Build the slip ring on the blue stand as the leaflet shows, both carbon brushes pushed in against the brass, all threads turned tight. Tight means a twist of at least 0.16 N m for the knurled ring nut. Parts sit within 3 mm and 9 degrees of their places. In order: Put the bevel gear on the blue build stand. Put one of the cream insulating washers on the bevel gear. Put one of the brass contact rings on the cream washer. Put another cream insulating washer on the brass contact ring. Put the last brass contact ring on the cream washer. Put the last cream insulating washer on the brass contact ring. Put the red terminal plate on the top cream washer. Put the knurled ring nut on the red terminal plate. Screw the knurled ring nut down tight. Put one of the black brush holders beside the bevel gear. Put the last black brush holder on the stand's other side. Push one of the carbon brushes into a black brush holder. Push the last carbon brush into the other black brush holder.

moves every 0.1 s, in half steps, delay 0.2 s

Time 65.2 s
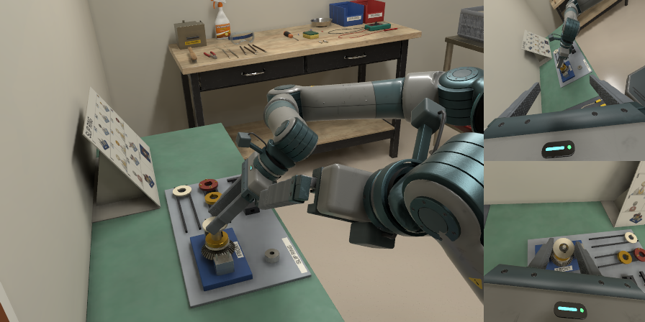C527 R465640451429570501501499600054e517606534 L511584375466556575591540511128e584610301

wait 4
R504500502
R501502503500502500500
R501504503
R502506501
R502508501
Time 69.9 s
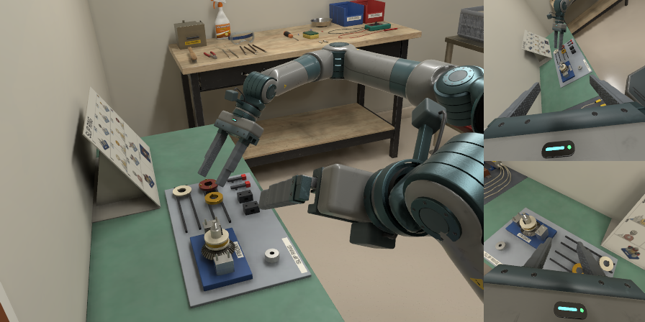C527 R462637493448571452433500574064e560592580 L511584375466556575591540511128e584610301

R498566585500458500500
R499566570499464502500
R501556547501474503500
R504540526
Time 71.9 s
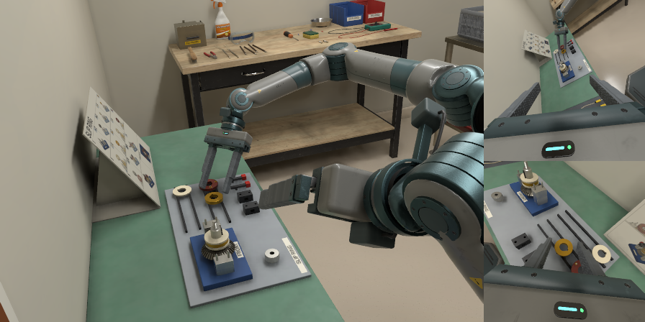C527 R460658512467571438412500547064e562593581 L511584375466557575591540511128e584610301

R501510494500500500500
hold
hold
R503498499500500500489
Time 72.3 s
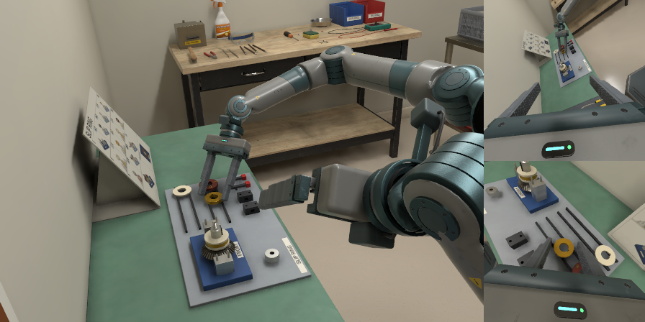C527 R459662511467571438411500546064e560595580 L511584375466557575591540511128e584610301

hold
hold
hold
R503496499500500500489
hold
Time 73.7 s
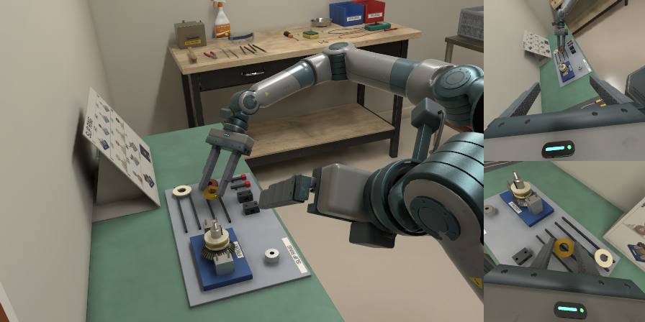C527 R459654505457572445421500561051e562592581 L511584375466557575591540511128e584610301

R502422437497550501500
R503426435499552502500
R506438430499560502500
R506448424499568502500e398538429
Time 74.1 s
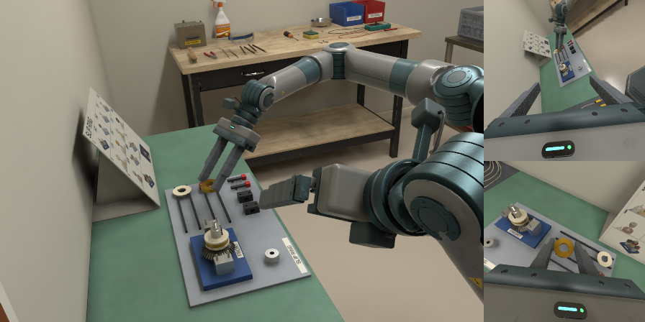C527 R460642495444572459441500580051e561592581 L511584375466557575591540511128e584610301

R508464416499576502500e369548396
R507476408499582502500
R512486402499586502500
R517494400499588502500e341546291
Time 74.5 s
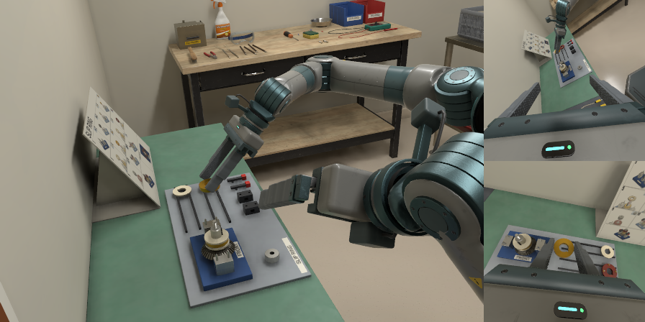C527 R461635482433572482475500597051e547598571 L511584375466557575591540511128e584610301

R519494410500580500500e367520296
R520496423502566501500e400498324
R520496437502554501500e427456361
R519498445502548501500e443414384
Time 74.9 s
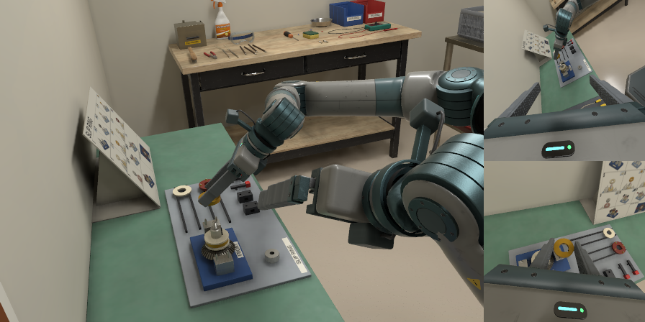C527 R462634467432571514521501598051e522605542 L511584375466557575591539511128e584610301

R516498446500548500500e452384384 Le499504502
R516498446500550500500e462378377
R514510456500540500500e475406401
R511526472500526500500e487440432
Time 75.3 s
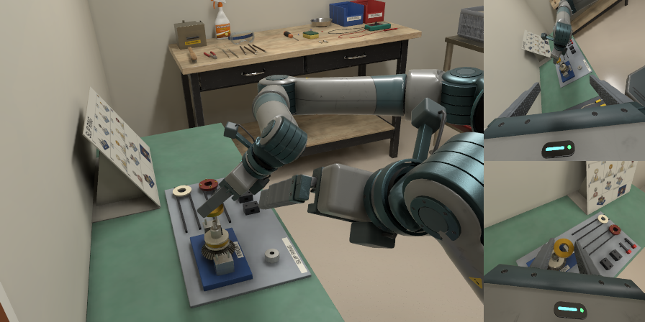C527 R464634457438571534548500588051e511594521 L511584375466557575591540511128e584610301

R507534490e495468463
R503530499e498486481
R504518502e499494488
Re499500493
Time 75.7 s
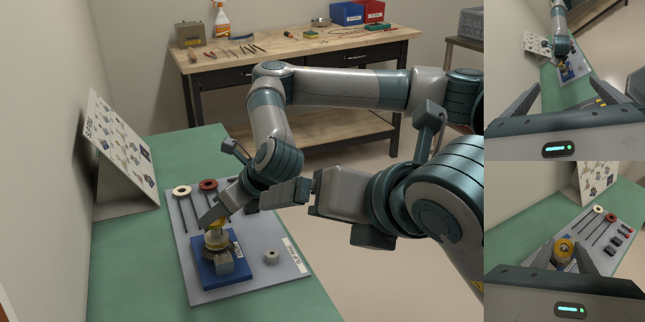C527 R465638452444571543561500579051e507582508 L511584375466556575591540511128e584610301

hold
hold
hold
R502496501
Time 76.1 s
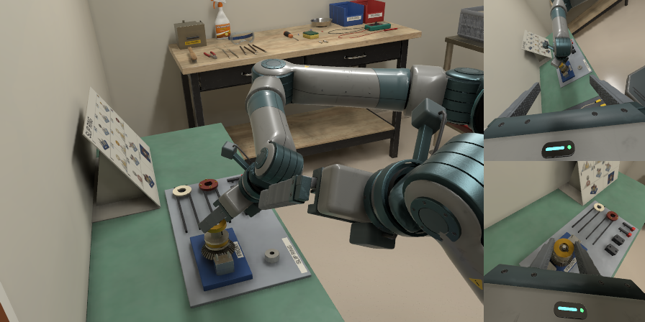C527 R466640452444571543561500579051e507581508 L511584375466556575591540511128e584610301

hold
R502496501500502500500
hold
R502498501
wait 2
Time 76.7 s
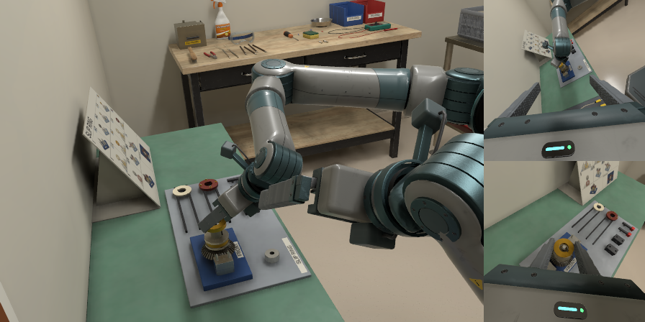C527 R465640452445571543561500579051e507581507 L511584375466556575591540511128e584610301

R502496501
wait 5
R502498501
R502500501e500492496
R502504501501498503500e501484494
R503506499e501480494
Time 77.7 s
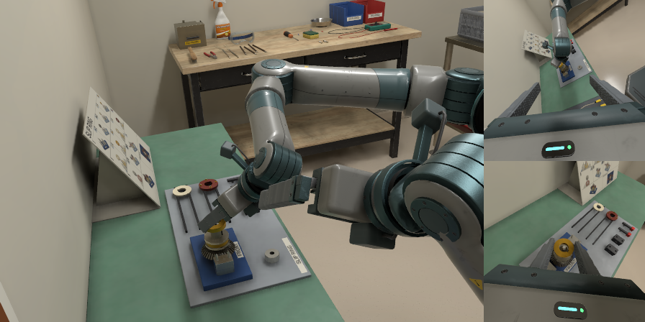C527 R465640452445571543561500579051e507581507 L511584375466556575591540511128e584610301

R504508500500498500500e501484489
R504510500e500488491
R504512500e500488491
R503512499e500488487
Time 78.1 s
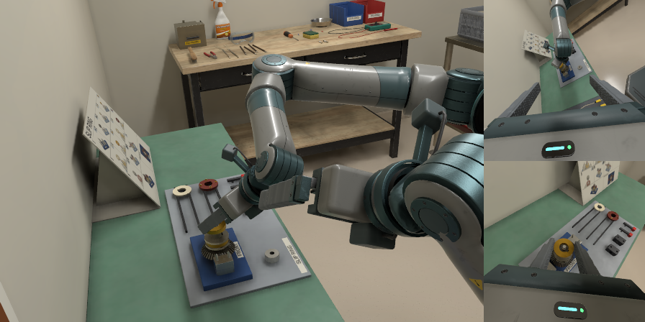C527 R465641452444571543561500579051e508578507 L511584375466556575591540511128e584610301

R502510501e501486489
R502510501e501486489
R502510501e501486489
R503510499e500488487
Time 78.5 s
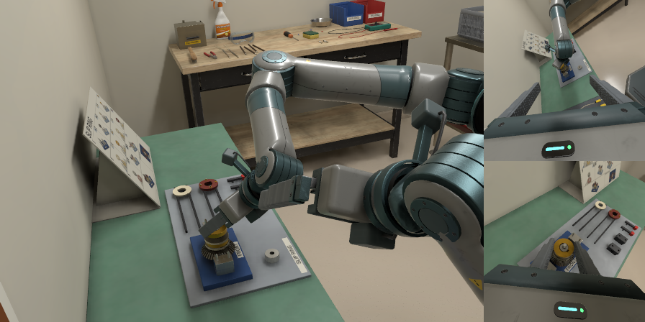C527 R465644452444571543561500579051e508575506 L511584375466556575591540511128e584610301

R502510501e500490487
R502510501
R502508501
R502504501
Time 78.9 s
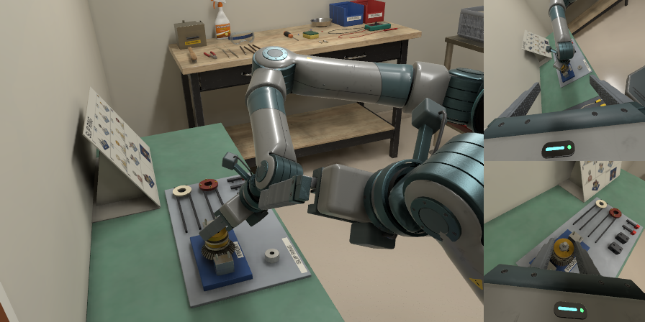C527 R465646452444571543561500579051e508573505 L511584375466556575591540511128e584610301

hold
hold
R502500501500500500510
R502500501500500500507
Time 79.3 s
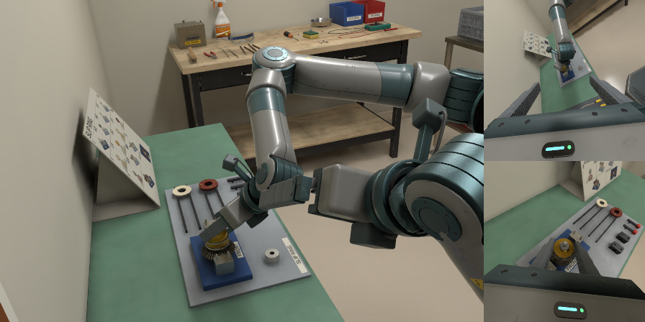C527 R465647452444571543561500580051e508573504 L511584375466556575591540511128e584610301

hold
hold
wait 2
Re497518501
Re496540505
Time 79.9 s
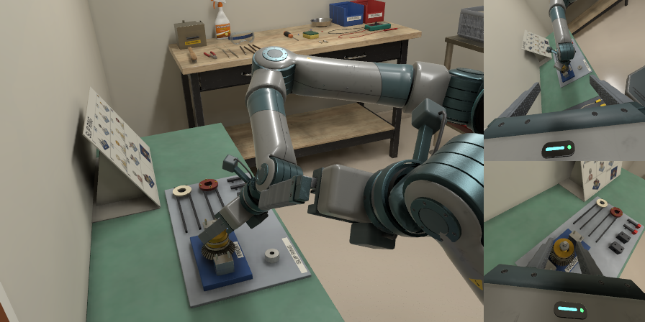C527 R465647452444571543561500580058e508573504 L511584375466556575591540511128e584610301

Re494564513
R502498501e495576515
Re496582509
Re498582508 Le499502502
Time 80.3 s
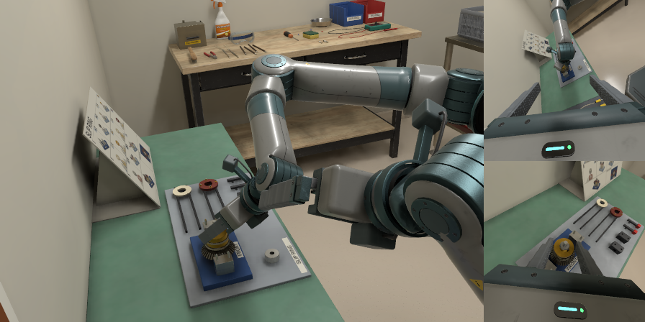C527 R465647452444571543561500580058e507578506 L511584375466556575591540511128e584610301

Re500576504 Le499500502
hold
Re501536498
hold
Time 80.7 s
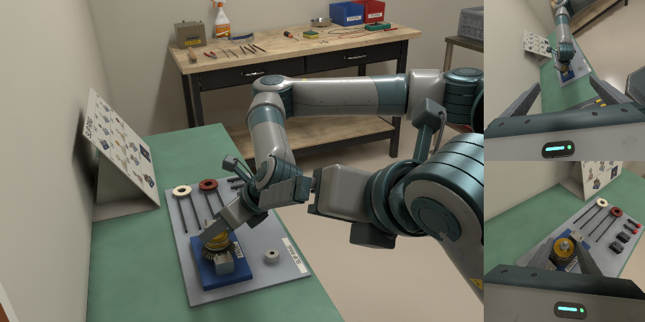C527 R465647452444571543561500580058e507591508 L511584375466556575591540511128e584610301

hold
R502498501
hold
hold
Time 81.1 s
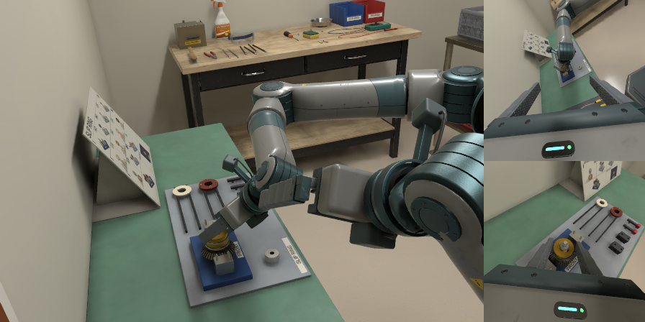C527 R465647452444571543561500579058e507595508 L511584375466556575591540511128e584610301

R502482501e498476495
R500466504500498500500e500452504 Le497504503
R492456523499484502500e509426537
R479462545500468500500e523420583
R465476576500446500500e547432638
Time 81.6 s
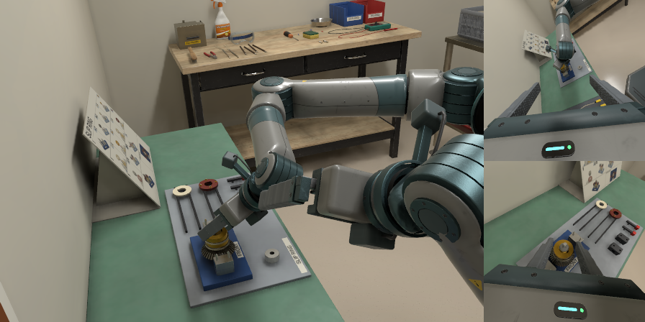C527 R465644453443571542560500580058e507592508 L511584375466556575591540511128e584610301

R455488598500432500500e573462683
R451496612500422500500e600496713
R450498614500416500503e623518712
R454498611500416500500e639526700
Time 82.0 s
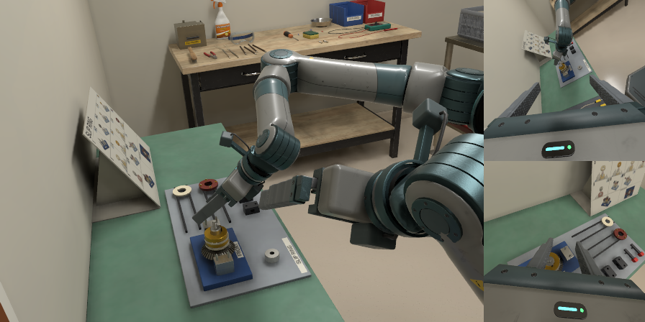C527 R459641465433570524534500594058e514580528 L511584375466556575591540511128e584610301

R455496607499418502504e642532671
R461494599498424504500e629526632
R466494590498432504500e604520594
R470494581498440504503
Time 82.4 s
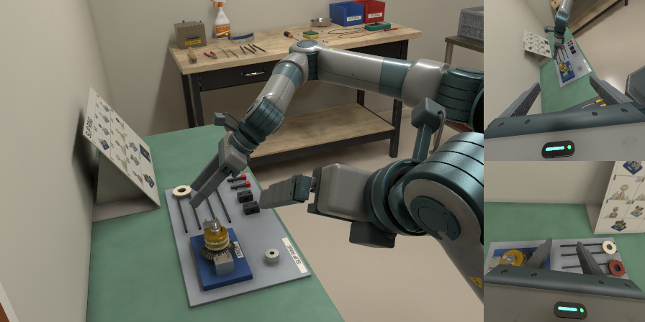C527 R451642483430571492488499599063e535583560 L511584376466556575591540511128e584610301

R473494573497446503500
R475494568499450502500
R476494566499452502500
R477494564499452502500
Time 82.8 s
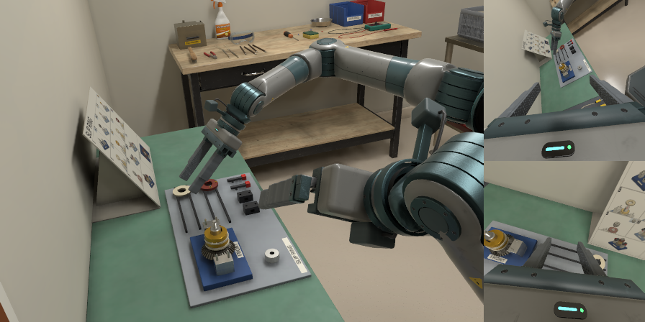C527 R446641496437571468455500589066e551587574 L511584375466556575591540511128e584610301

R479496565499452502500
R481496566499452502500
R481496566498450504500
R481508566499450502500
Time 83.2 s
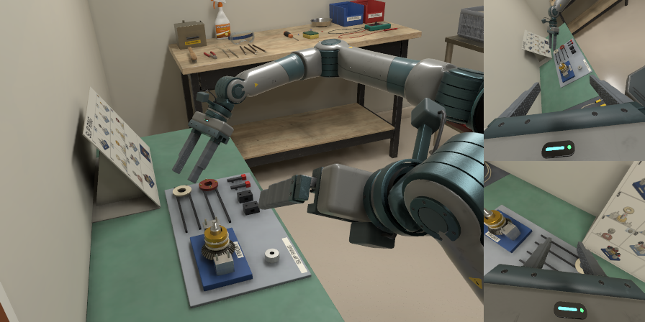C527 R442642508448571452433501574066e555588577 L511584375466556575591540511128e584610301

R481524566499448502500
R483536567499448502500
R486546560498454504500
R488554550498464504500
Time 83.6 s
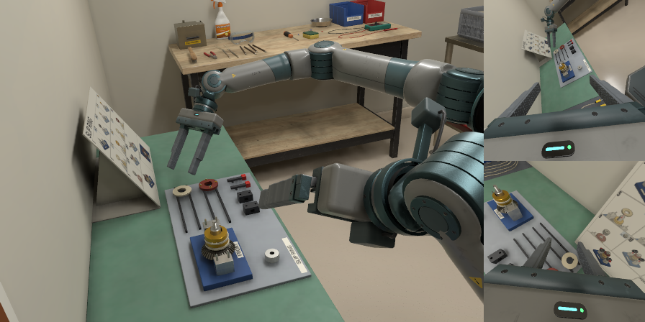C527 R439644520464570439414501552066e549588573 L511584375466557575591540511128e584610301

R494548532501476503500
R499534517
R502518505502496501500
hold
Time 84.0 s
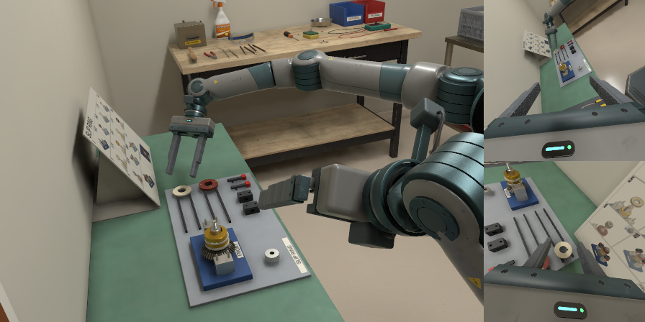C527 R436653528477569432405500533066e536593562 L511584375466557575591540511128e584610301

hold
hold
hold
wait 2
R503496497
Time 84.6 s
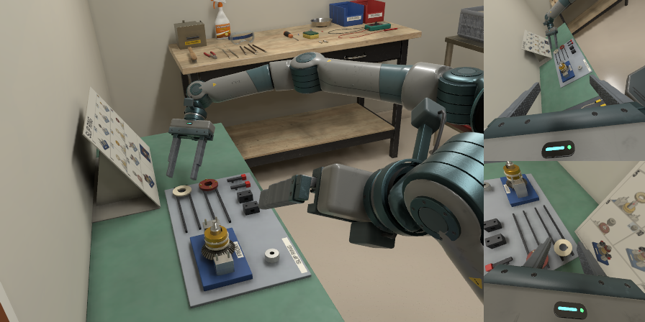C527 R436655528477569432405500533066e536593562 L511584375466557575591540511128e584610301

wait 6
R502508495
R501520489
R499534484
R498540481
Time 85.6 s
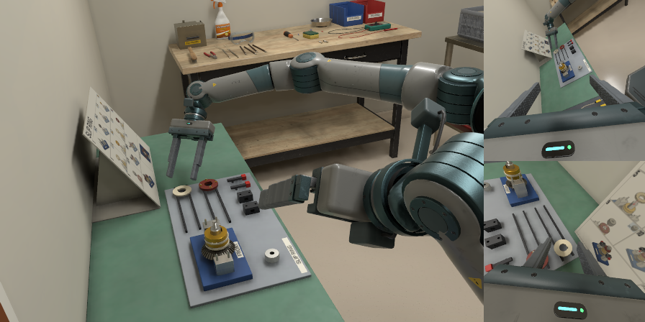C527 R436655528476569432405500533066e536593562 L511584375466557575591540511128e584610301

R500534485
R501522489
hold
R503502497
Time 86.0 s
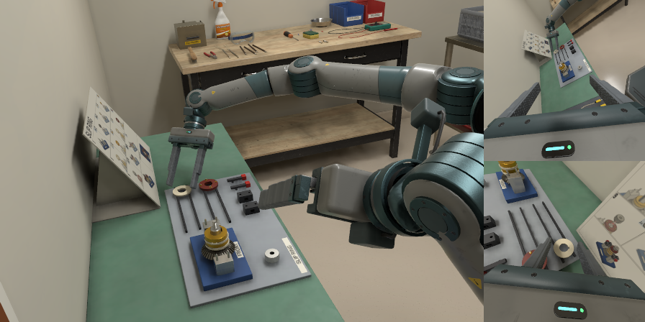C527 R436661525477569432405500533066e534596560 L511584375466557575591540511128e584610301

hold
R503498497500498500492
hold
hold
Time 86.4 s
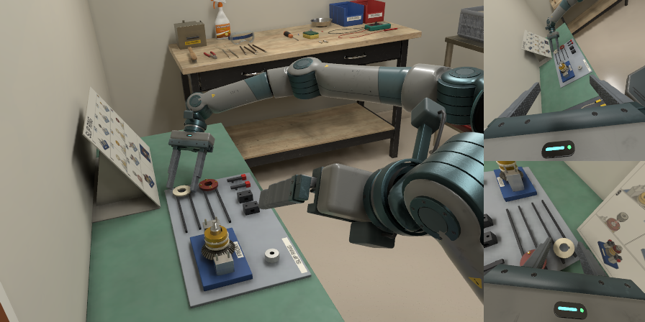C527 R435663525476569432405500533066e534596560 L511584375466557575591540511128e584610301

R503496499
hold
R503496499500500500489
R503496499
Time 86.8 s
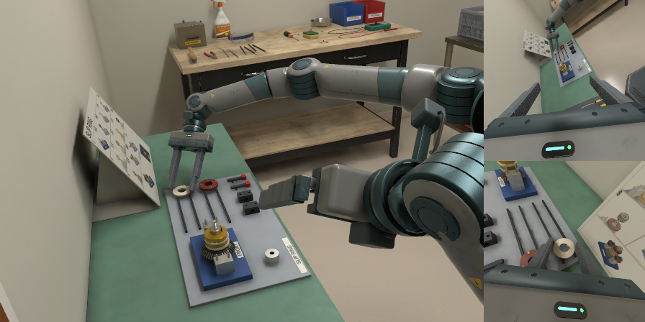C527 R435663524477569432405500532058e534597559 L511584375466557575591540511128e584610301

hold
hold
hold
R504496500499500502490
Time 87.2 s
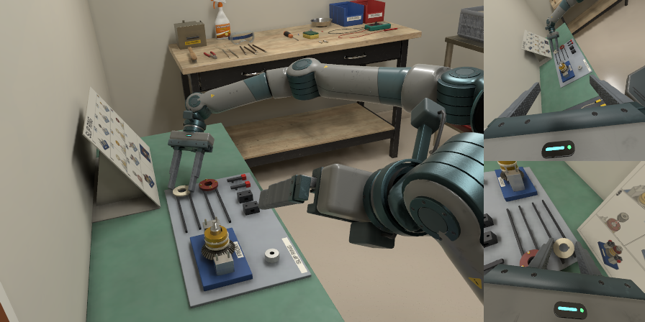C527 R435663524477569431405500532054e534597559 L511584375466557575591540511128e584610301

hold
hold
hold
R505478489500508500500
R505458480503518499500
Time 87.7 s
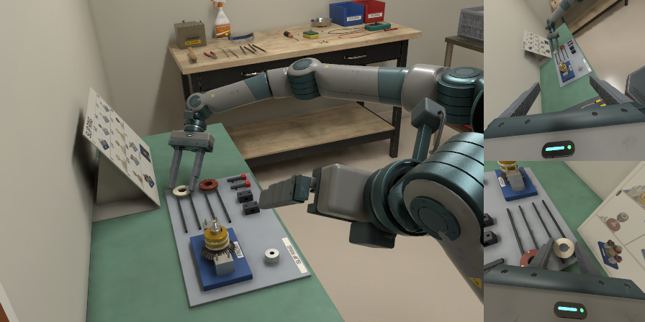C527 R435663525477569431405500532054e534597560 L511584375466557575591540511128e584610301

R509436467503532499500
R514424456500542500500
R517418448499550502500
R518418447499552502500
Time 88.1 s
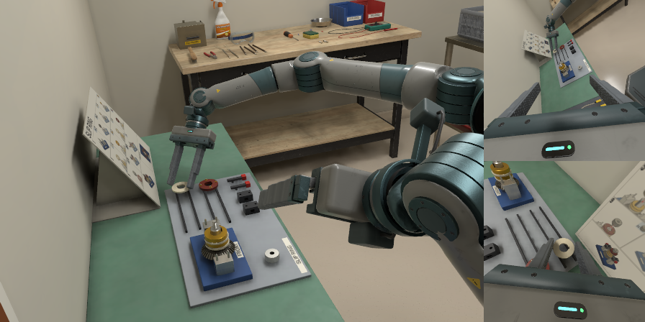C527 R436657521470570435409500542054e539593565 L511584375466556575591539511128e584610301

R516418446497552501500
R516422446497550501500
R515432448497550501500
R517444448497550501500
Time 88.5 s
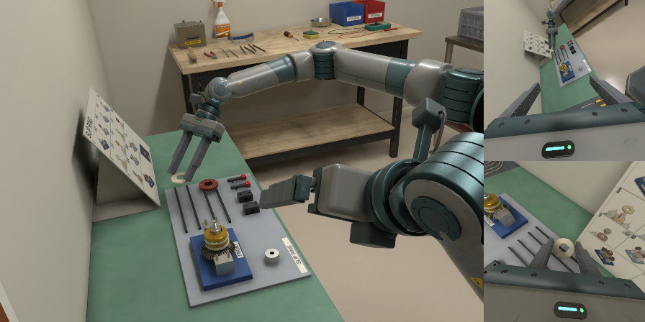C527 R438644513452570447426499567054e551589574 L511584375466556575591540511128e584610301

R518456451499550502500
R519466449499552502500
R520476447499556502500
R520486446500560500500
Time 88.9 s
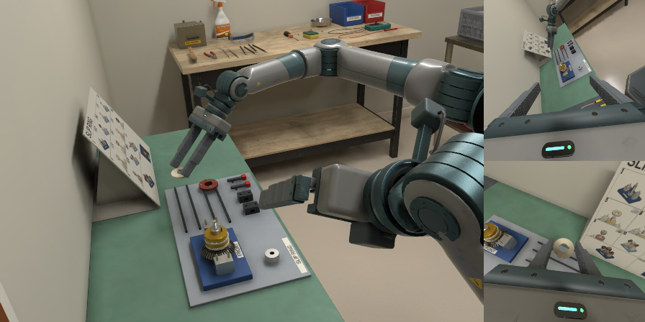C527 R441635504437570465450499587054e553587576 L511584375466557575591540511128e584610301

R522492442500564500500
R525494437499572502500
R530494430499578502500e393462398
R535494428499582502500
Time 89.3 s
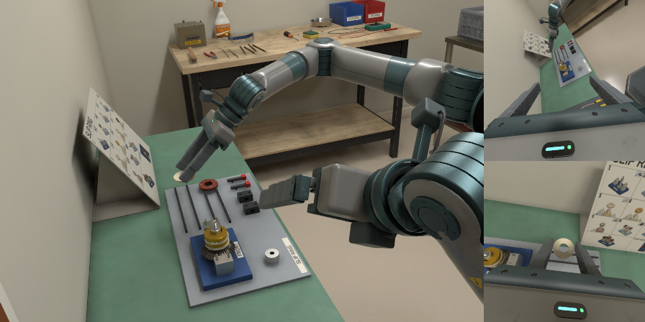C527 R444634496430570485478499598054e548585572 L511584375466557575591540511128e584610301

R539494425501586503500
R541496424502586501500
R545498421502586501500
R547500421501586498500e404470302
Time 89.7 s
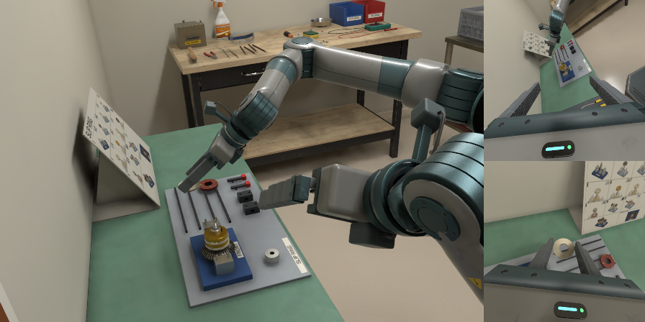C527 R449634484430569517524500597054e530580554 L511584375466557575591540511128e584610301

R552498420501586498500e423452293
R554498419503586499500e444438292
R555494418502586501500e464434294
R555494418502586501500e482438298
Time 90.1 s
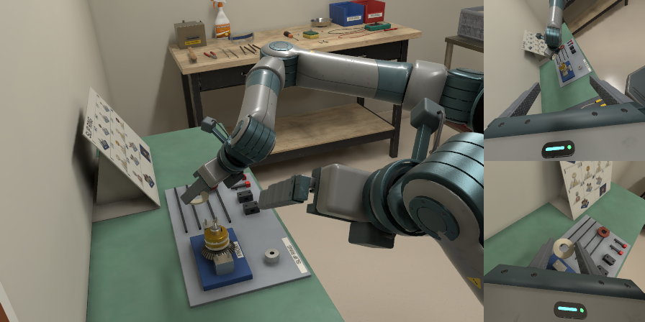C527 R455634471447570548567500575054e513574524 L511584375466557575591540511128e584610301

R551494422500578500500e495454319
R544498432499566502500e503470350
R531508451499548502500e506486391
R520526472499528502500e505498427
